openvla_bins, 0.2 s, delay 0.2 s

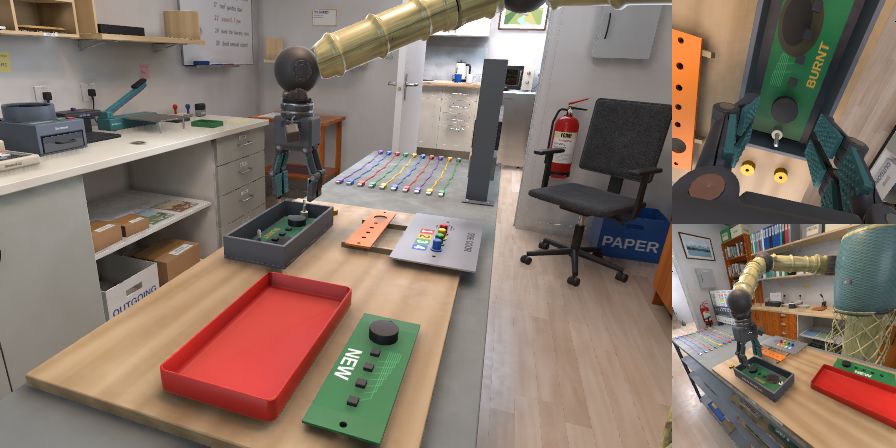R -79 -72 947, -3 94 34, -94 -14 31, 62. Camera 367, 3 -94 -34

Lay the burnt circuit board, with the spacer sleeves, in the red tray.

128 131 129 128 128 128 142
